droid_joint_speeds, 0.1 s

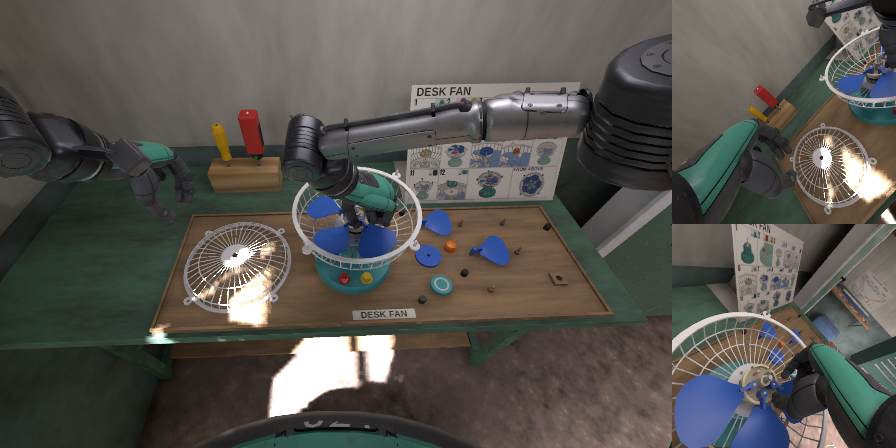R joints 94 14 -108 94 73 -105 150, 444 -54 1012, 1 0 -100, 34 -94 0, 11, tips 15 31 124, 15 69 125, 6 45 71, -10 41 63, -22 40 58. L joints 64 86 -65 133 65 -60 40, 410 253 1090, 0 0 -100, -98 22 0, 23, tips 15 -28 124, 24 -66 125, 7 -65 126, -10 -40 66, -21 -39 60. Torso joints 372. Base. Head 0 49. Camera 88 0 1426, 64 0 -77, 0 -100 0

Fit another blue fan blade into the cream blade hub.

[0.21, 0.01, -0.08, 0.08, 0.21, 0.04, 0.01, 0.95, 0.000, 0.000, 0.000, 0.000, 0.000, 0.000, 0.000, 0.000, 0.000, 0.000, 0.004, 0.010, 0.000, 0.000, 0.000, -0.07, -0.01, -0.06, 0.00, -0.10, 0.07, 0.04, 0.77, 0.000, 0.000, 0.000, 0.000, 0.000, 0.000, 0.000, 0.000, 0.000, 0.000, 0.000, 0.000, 0.000, 0.000, 0.000, 0.033, 0.000, 0.000, 0.00, 0.00, 0.00]
